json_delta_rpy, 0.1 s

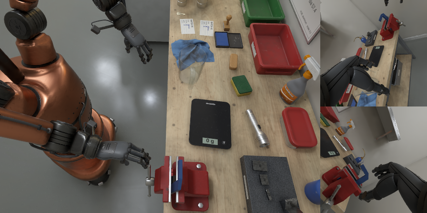R 512 -345 216, 53 -23 -82, 84 4 54, 63, tips 13 1 105, 18 78 106, 3 76 105, -10 76 102. L 478 39 239, 2 3 -100, -83 56 0, 72, tips 13 2 105, 17 -80 107, 3 -84 105, -10 -85 102. Camera 590 -508 822, -2 50 -87, 100 4 0

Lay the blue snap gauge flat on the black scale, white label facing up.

{"right": {"position": {"x": 8.5, "y": -1.0, "z": -1.3}, "rotation": {"roll": 0.0, "pitch": -3.9, "yaw": 1.1}, "grip": 0.76, "middle": {"middle_x": 0.0, "middle_y": -1.1, "middle_z": 0.0}, "ring": {"ring_x": 0.0, "ring_y": -1.4, "ring_z": 0.0}}, "left": {"position": {"x": -1.4, "y": -1.3, "z": 2.2}, "rotation": {"roll": -0.6, "pitch": -0.3, "yaw": -3.7}, "grip": 0.66, "thumb": {"thumb_x": 0.0, "thumb_y": 2.8, "thumb_z": -0.7}}}
